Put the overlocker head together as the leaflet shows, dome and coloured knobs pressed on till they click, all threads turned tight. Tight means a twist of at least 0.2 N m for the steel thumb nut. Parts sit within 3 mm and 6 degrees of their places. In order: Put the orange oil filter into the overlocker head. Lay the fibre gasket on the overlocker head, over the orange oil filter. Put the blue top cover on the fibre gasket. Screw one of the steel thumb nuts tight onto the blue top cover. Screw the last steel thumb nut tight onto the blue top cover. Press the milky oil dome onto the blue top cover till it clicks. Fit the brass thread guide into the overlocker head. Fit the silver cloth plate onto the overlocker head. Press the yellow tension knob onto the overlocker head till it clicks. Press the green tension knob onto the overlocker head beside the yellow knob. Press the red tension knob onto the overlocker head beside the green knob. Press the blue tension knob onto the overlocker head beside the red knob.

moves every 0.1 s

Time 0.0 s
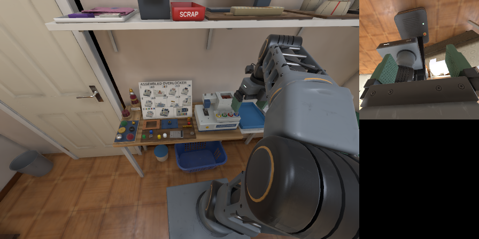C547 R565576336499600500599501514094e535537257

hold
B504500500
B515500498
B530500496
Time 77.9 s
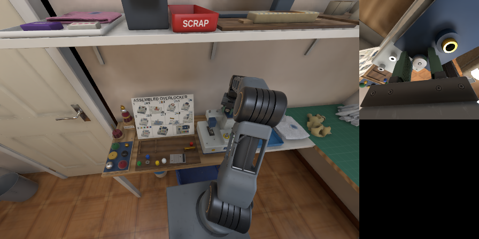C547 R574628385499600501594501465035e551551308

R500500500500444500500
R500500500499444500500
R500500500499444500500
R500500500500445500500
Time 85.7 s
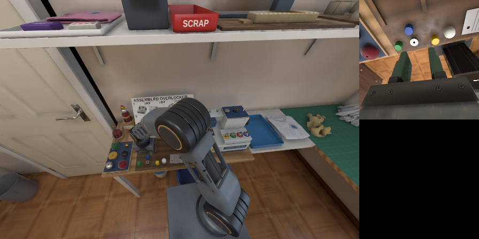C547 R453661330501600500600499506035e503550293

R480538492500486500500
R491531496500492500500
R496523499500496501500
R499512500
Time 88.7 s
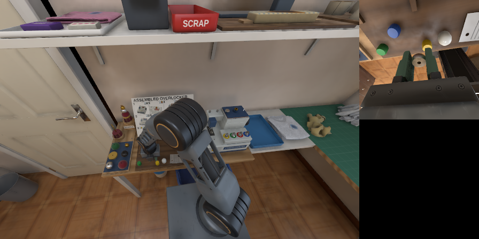C547 R464668328500600500600500510025e501552295

R553470509
R556471511
R557472512
R556473514
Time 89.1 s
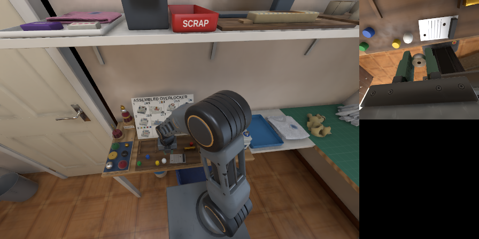C547 R487656333499600500600501510025e518543289

R556475515
R556476516
R556476518
R556476519
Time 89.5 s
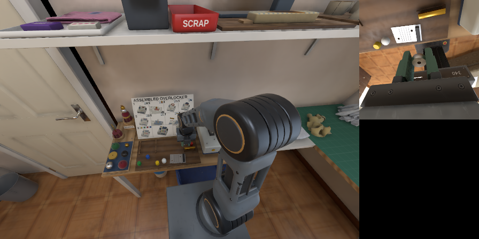C547 R511645340499600500599501510025e531538281

R555477521
R556477522
R555478523
R554479523
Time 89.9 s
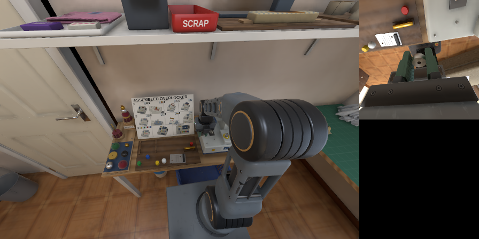C547 R534635349499600500599501510025e536538279

R555479525
R555479526
R554480527500500499500
R554481529
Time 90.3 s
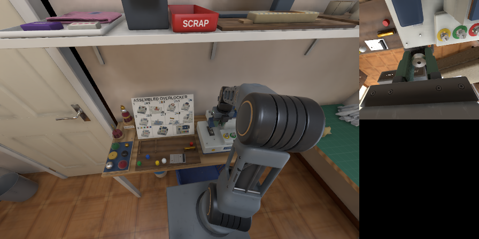C547 R557626360499600500599501510025e541539284

R554482530
R553483530500500499500
R553484532
R552486533
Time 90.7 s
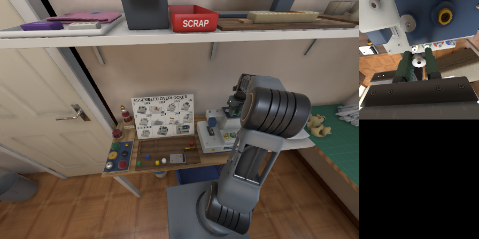C547 R580619373500600500599500510025e549544296

R550489532
R545493531
R537499527
R528505521
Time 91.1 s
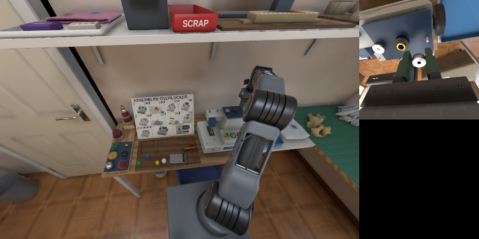C547 R597617385500600500599500510025e559554308

R516511513
R507515506
R501510502
R500503500
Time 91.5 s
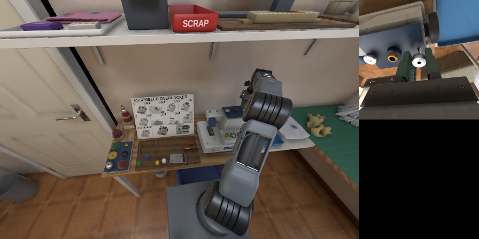C547 R600621387500600500599500510025e562559313

R500500500
hold
hold
R500502501
R500503502
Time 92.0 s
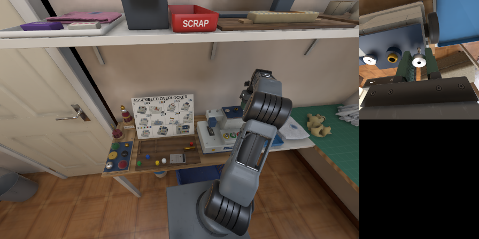C547 R601622388500600500599500510025e563559313

R500504501
R500505500
R500505500
R500505500
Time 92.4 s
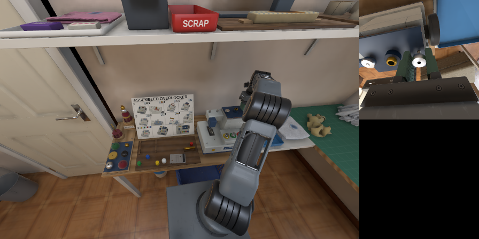C547 R601624388500600500599500510025e563559313

R500505500
R500505500
R500505500
R500505500
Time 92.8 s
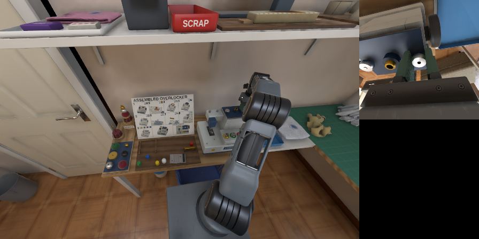C547 R601626388500600500599500510025e563560314

R500504500
R500504500
R500506501
R500508501
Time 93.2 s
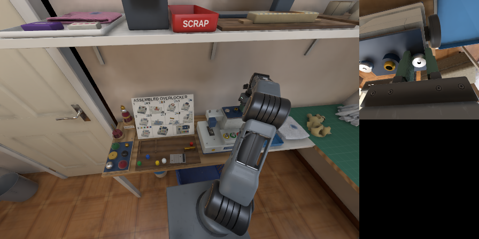C547 R601627388500600500599500510025e563560314

R500500501
hold
hold
hold
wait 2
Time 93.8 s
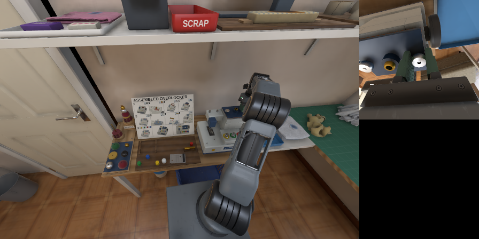C547 R601627388500600500599500510025e563560314

R500500501500508500500
R500501501500519500500
R500501501500535500500
R500501501500549500500
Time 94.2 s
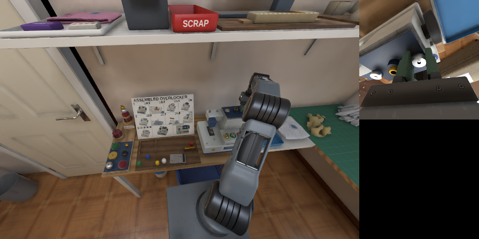C547 R601627388500600500596500473025e563560314

R500501501501555499500
R500501501501557499500
R500501501501558500500
R500501501501556500500
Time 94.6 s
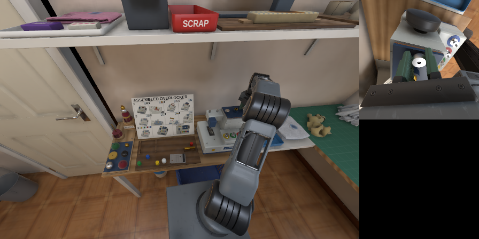C547 R601627388500600500544500410025e563560314

R500500501501556500500
R500500501501556499500
R500500501501556499500
R499500501501556500500
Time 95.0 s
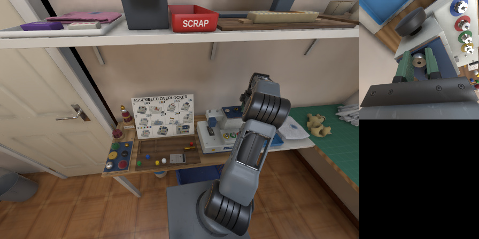C547 R601627388500600499463499407025e563560314

R499500501501557500500
R500500501501557499500
R500500501501556499500
R500500501501557499500
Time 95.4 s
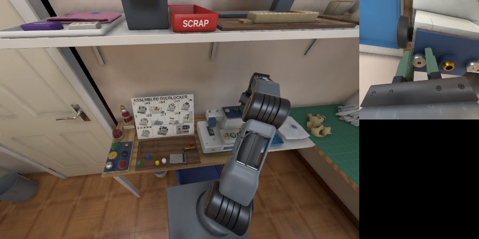C547 R601627388499600499406499465025e563560314

R500500501501557499500
R500500501501553499500
R500500501501533499500
hold
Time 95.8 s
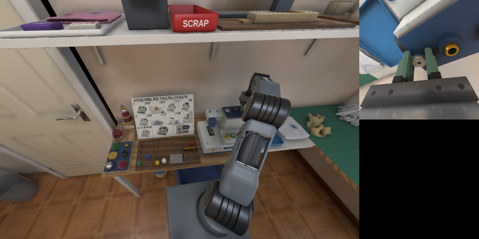C547 R601627388499600500403499526025e563560314

hold
hold
R500500501500499499510
R500500501500498499500
R500500501500491499500
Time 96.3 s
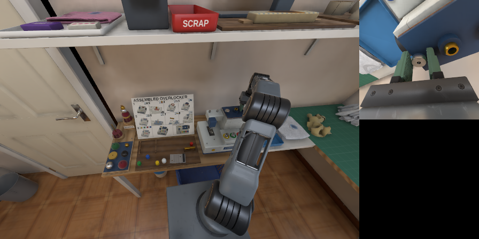C547 R601627388500600500403500524034e563560314

R500500501500482499500
R500500500500465500500
R500500500500449500500
R500500500500442500500
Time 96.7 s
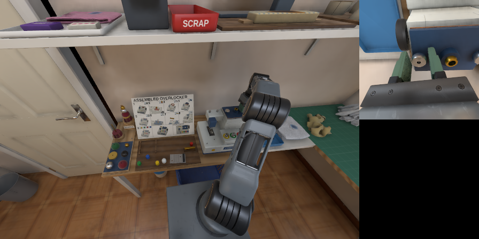C547 R601627388500600500406500466035e563560314

R500500500499442500500
R500500499499442500500
R500500500499441500500
R500499500500440501500
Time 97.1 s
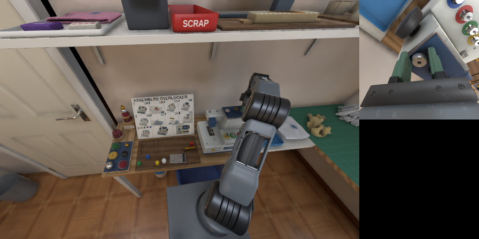C547 R601627388501600500466500406035e563560314

R500500500499441501500
R500500500499441500500
R500500500500440500500
R500500500500441500500
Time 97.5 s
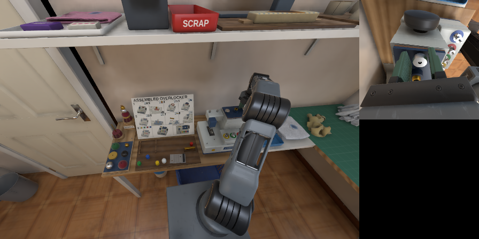C547 R601627388500600500551500414035e563560314

R500500500499441500500
R500500500499442500500
R500500500499440500500
R500500499499440500500
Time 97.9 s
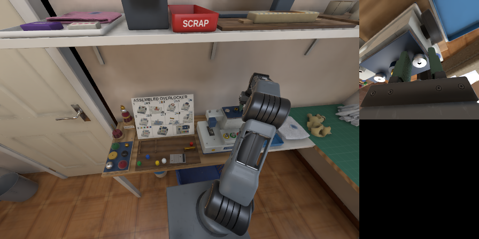C547 R601627388501600500599499485035e563560314

R500500500499441500500
R500500500499442501500
R500500500499441501500
R500500500500440500500
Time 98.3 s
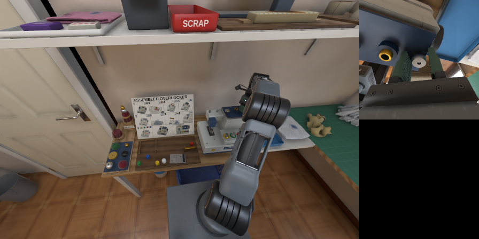C547 R601627388500600500575500566035e563560314

R500500500500441500500
R500500500500441500500
R500500500499441500500
R500500500499441500500
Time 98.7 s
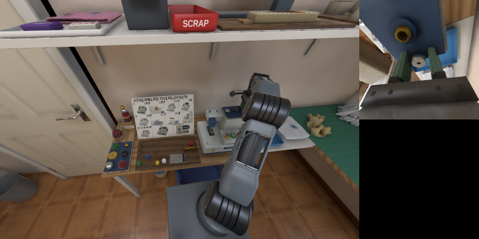C547 R601627388500600500497500600035e563560314

R500500500499441500500
R500500500500441500500
R500500500500445501465
R500500500500466500500
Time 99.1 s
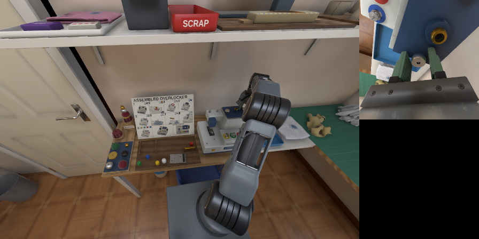C547 R601627388500600500425500567035e563560314

R500500500500489500500
R500499500500507500500
R500500500500518500500
R499500501500535500500
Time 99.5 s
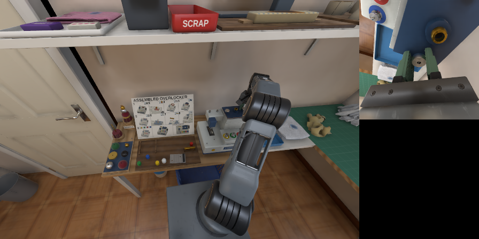C547 R601627388500600500436500577025e563560314

R499500501500550500500
R499500501501558500500
R499500501501559500500
R500500501501560500500
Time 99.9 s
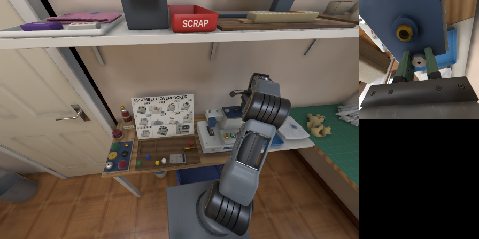C547 R601627388500600500516500599025e563560314

R500500501501559500500
R500500501501559499500
R499500501501560499500
R499500501501560499500
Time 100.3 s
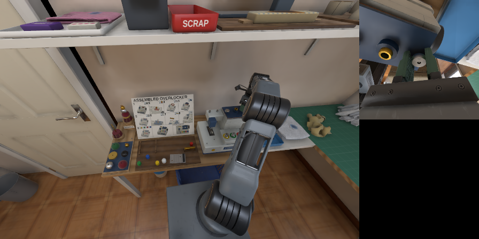C547 R601627388500600499586501551025e563560314

R499500501501559499500
R500500501501560499500
R500500501501559499500
R500500501501560499500
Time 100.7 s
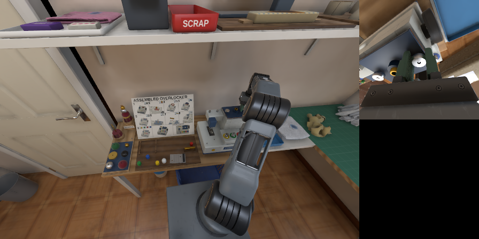C547 R601627388499600499594500466025e563560314

R500500501501560499500
R500500501501560499500
R500500501501559499500
R500500501500558499500
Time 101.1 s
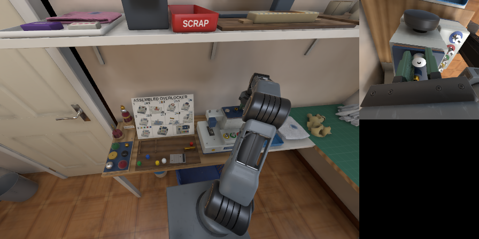C547 R601627388500600500534500406025e563560314

R500501501500559499500
R500501501501560499500
R500501501501559499500
R500501501501559500500
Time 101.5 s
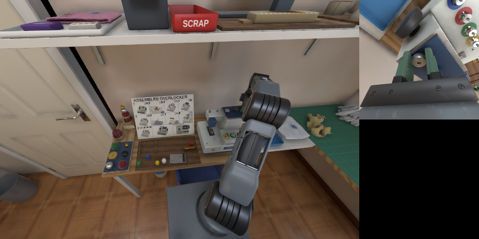C547 R601627388500600500449500414025e563560314

R500501501501559500500
R500501501501560499500
R500501501501559499500
R500501501501559499500
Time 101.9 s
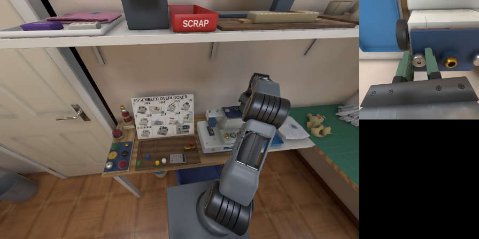C547 R601627388500600500401500484025e563560314

R500501501501556499500
R500501501501536499500
hold
hold
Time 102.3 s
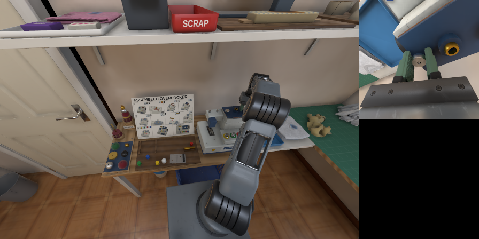C547 R601627388500600500404500526025e563560314

hold
R500500500500499499510
R500500500500498499500
R500500500500491500500
R500500500500482500500
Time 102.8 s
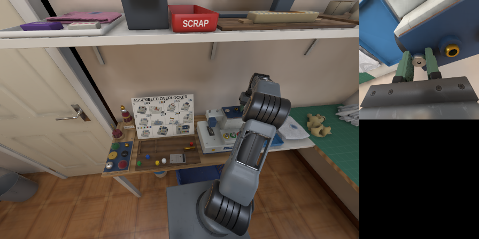C547 R601627388499600500402499517030e563560314

R500500500500465499500
R500500500500449499500
R500500500499442500500
R500500500499442500500
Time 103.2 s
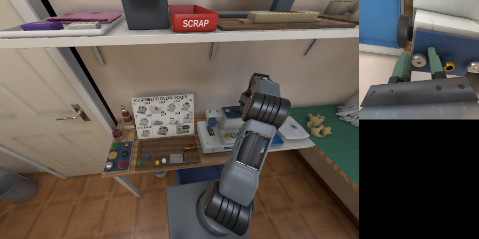C547 R601627388500600500415500447035e563560314

R500500500499441500500
R500500500499440500500
R500500500499441501500
R500500500499441501500
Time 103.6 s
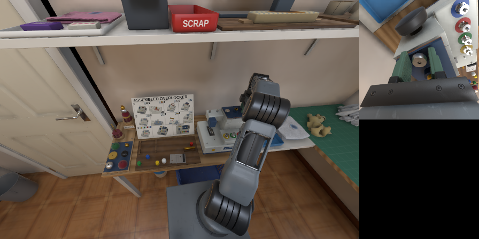C547 R601627388500600500487500401035e563560314

R500500500500441500500
R500500500500441500500
R500500500499441500500
R500500500499440500500
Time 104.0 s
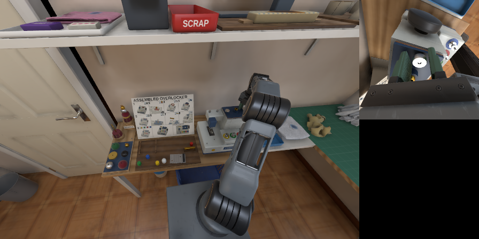C547 R601627388501600500568500427035e563560314

R500500500499441501500
R500500500499441501500
R500500500500441500500
R500500500500441500500
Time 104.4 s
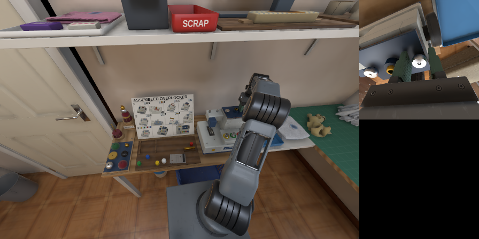C547 R601627388500600500600500506035e563560314

R500500500499441500500
R500500500499441500500
R500500500500441500500
R500500500500441500500
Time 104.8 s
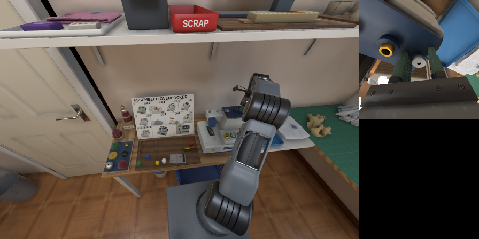C547 R601627388500600500559499581035e563560314

R500500500499441500500
R500500500499441500500
R500500500499441500500
R500500500500442500500
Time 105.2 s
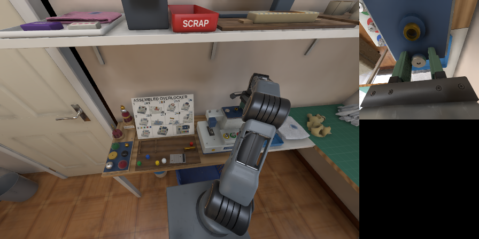C547 R601627388501600500476500597035e563560314

R500500500500441501500
R500500500499445500465
R500500500499466500500
R500500500500489500500
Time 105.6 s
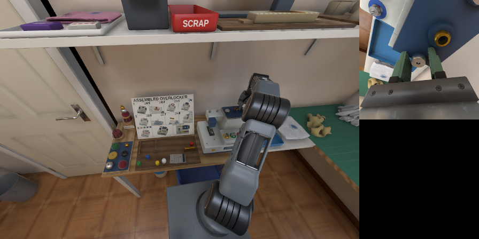C547 R601627388500600500423500564031e563560314

R500500500500507500500
R500500500500518500500
R499500500501535500500
R499500500501550500500
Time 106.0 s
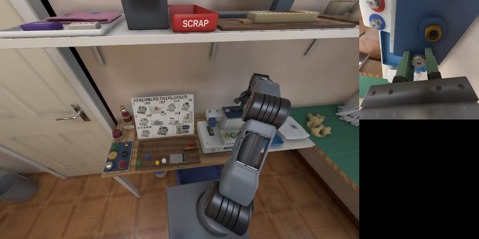C547 R601627388500600500452500588025e563560314

R499500500501557500500
R499500501500560500500
R499500501501560500500
R499500501501560500500
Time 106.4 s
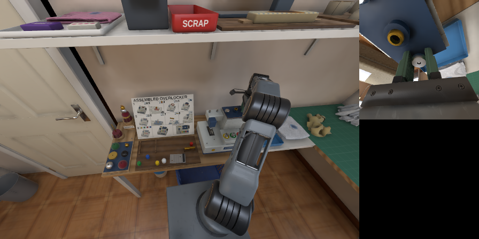C547 R601627388500600500537500593025e563560314

R499500501501558500500
R499500501501559499500
R499500501501559499500
R499500501501559499500
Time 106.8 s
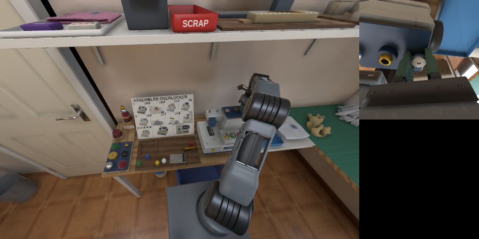C547 R601627388500600499595500531025e563560314

R500500501501560499500
R500500501501559499500
R500500502501560499500
R500500502501560499500
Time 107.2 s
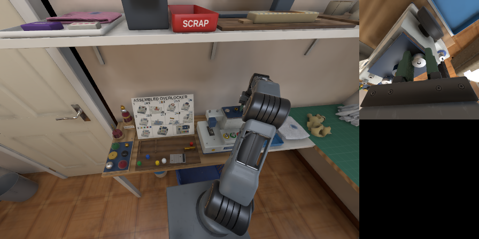C547 R601627388499600500584500446025e563560314

R500500502501559499500
R500500501501559499500
R500500501501559499500
R500500501501559499500
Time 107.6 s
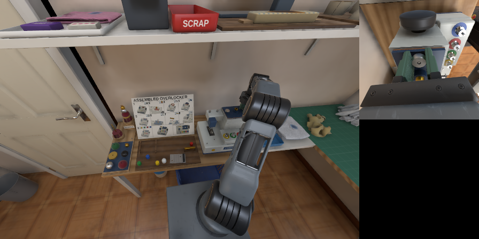C547 R601627388500600500513500401025e563560314

R500500501501560499500
R500500501501560500500
R500500501501559500500
R500500501501559499500
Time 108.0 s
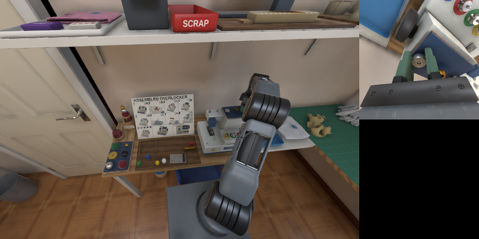C547 R601628388500600499432499427025e563560314

R500500501501560499500
R500500501501560499500
R500500500501559499500
R500500500501555499500
